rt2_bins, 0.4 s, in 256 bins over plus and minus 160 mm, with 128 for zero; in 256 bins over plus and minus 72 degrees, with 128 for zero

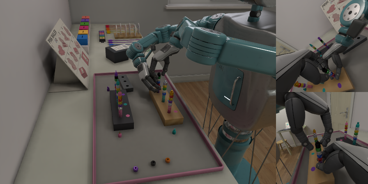R 437 -78 64, -65 35 -67, 48 88 -1, 6, tips 15 37 124, 23 56 125, 7 60 125. L 438 -74 137, -1 0 -100, -95 -31 1, 22, tips 15 -28 124, 24 -65 125, 6 -66 126. Base. Camera 686 693 547, -17 -83 -54, -98 18 3

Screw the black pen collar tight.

0 128 128 128 128 128 128 255 128 128 128 128 128 128 128 128 128 127 128 129 128 128 177 234 128 123 128 128 133 128 128 133 128 128 128 128
